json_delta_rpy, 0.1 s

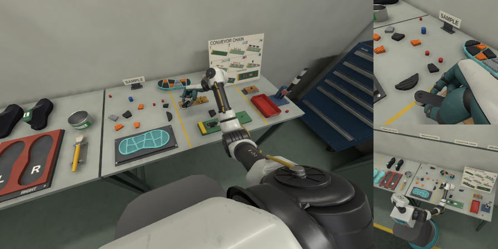R 557 -209 87, -23 47 -85, 87 48 3, 10, tips 15 27 124, 16 59 126, 6 45 62, -10 43 56, -22 41 51. Base. Camera 84 -31 601, 53 -21 -82, -35 -94 1

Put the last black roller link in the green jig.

{"arm": {"grip": 0.00}, "base": {"forward": -4.0, "left": 4.3, "turn_left": -2.7}}
